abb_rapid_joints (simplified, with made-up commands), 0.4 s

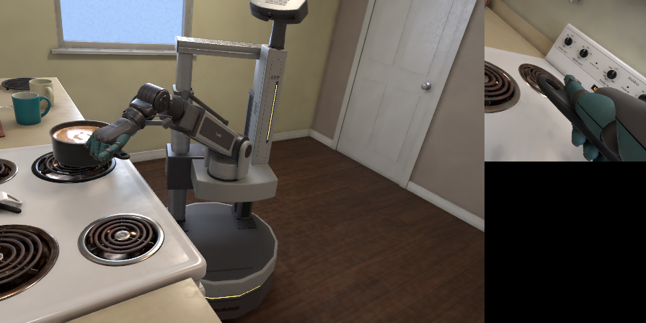R joints 43 122 58 -4 -65 10, 515 -425 60, 27 -21 -94, 58 -74 33, 0, tips 58 103 72, 22 36 73, 5 32 72, -11 32 76, -28 47 82. Torso joints 259. Camera 1354 -336 510, -86 27 -43, 23 96 13
MoveAbsJ [42.7,121.8,57.6,-4.1,-65.4,9.7], v10, fine, tool0;
g_MoveTo 0.0;
Set_thumb [58.4,102.9,72.3];
Set_index [21.5,36.5,73.3];
Set_middle [5.2,32.1,72.4];
Set_ring [-10.6,31.9,76.0];
Set_little [-27.8,46.9,81.6];
Set_torso [259.1];

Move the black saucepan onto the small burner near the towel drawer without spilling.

MoveAbsJ [35.9,120.7,90.1,-12.3,-66.8,13.9], v400, fine, tool0;
Set_thumb [64.5,95.5,79.8];
Set_index [21.6,36.6,67.8];
Set_middle [5.2,33.3,65.5];
Set_ring [-10.9,32.9,66.1];
Set_little [-28.0,45.5,78.7];
